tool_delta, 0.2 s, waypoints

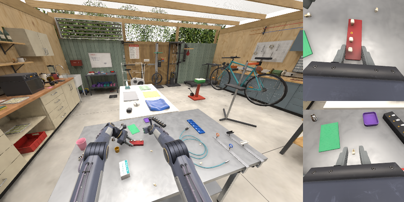R -48 638 748, -36 57 74, 90 0 44, 29. L -162 673 612, 72 70 2, 3 0 -100, 40. Base. Camera 691, 0 43 90, 100 0 0

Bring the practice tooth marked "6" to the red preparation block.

R497499506501500499496 L499500500500500500490
